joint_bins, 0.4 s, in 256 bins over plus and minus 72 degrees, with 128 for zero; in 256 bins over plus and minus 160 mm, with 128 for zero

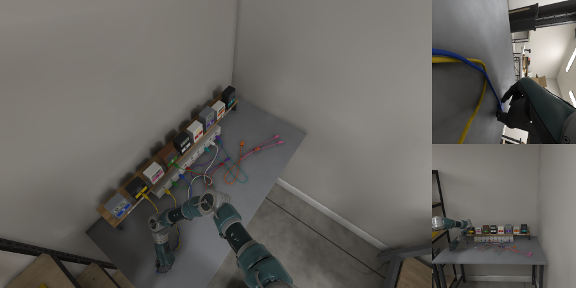R joints 59 52 -102 62 -29 68 -4, 478 -223 13, 39 59 -71, -84 55 0, 9, tips 15 30 124, 15 64 126, 6 44 74, -10 40 66, -21 39 59. Torso joints 812. Base. Camera 225 -186 1119, 7 -55 -83, -99 -13 0

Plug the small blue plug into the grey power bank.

127 127 128 126 128 129 127 0 128 133 128 129 122 128 128 128 128 128 128 128 128 128 128 128 128 128 128
